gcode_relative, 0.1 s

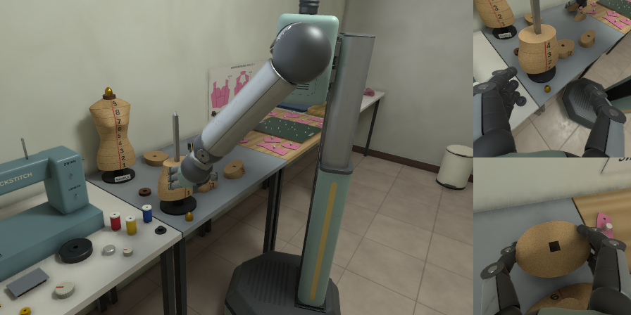R 508 -426 54, 61 -49 -62, -57 -82 9, 109, tips 0 -60 146, 23 48 148, 0 67 146, -23 59 148. L 335 342 203, 32 -75 -57, -92 -39 0, 111, tips 0 65 145, 23 -63 147, 0 -64 146, -23 -64 147. Base. Camera 36 1168 674, 18 -89 -41, -98 -21 5

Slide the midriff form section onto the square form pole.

T1 G91 G1 X1.2 Y13.3 Z11.9 A-0.5 B0.0 C2.7 S94.3
T2 G91 G1 X0.0 Y0.0 Z0.0 A0.0 B0.0 C0.0 S111.1
